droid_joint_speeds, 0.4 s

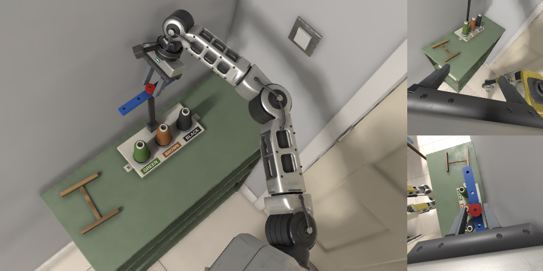R joints 115 65 -103 53 -64 96 -69, 493 -490 280, 21 36 -91, 87 -50 0, 37. L joints 56 36 -29 108 -77 90 -28, 409 73 278, -5 -79 -62, -100 3 4, 110. Torso joints 436. Camera 270 7 1179, 4 -41 -91, -94 -31 10

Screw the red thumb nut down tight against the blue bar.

[0.26, 0.38, -0.13, 0.86, -0.43, -0.50, 1.69, 0.89, 0.00, 0.00, 0.00, 0.00, 0.00, 0.00, 0.00, 0.00, 0.000]
